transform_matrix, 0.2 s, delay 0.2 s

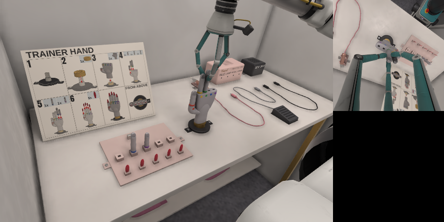R 540 -319 227, 2 4 -100, 4 100 4, 15, tips 0 -12 198, 13 7 199, -12 7 199. Camera 68 182 525, 67 -48 -56, -54 -84 8
matrix: -0.999 0.042 0.018 0.540 0.043 0.998 0.037 -0.319 -0.016 0.037 -0.999 0.227; gripper: 0.015; thumb: 0.000 -0.012 0.198; index: 0.013 0.007 0.199; middle: -0.012 0.007 0.199

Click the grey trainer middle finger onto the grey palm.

matrix: -0.999 0.042 0.017 0.540 0.043 0.998 0.037 -0.320 -0.015 0.038 -0.999 0.225; gripper: 0.016; thumb: 0.000 -0.013 0.198; index: 0.014 0.008 0.198; middle: -0.013 0.008 0.199
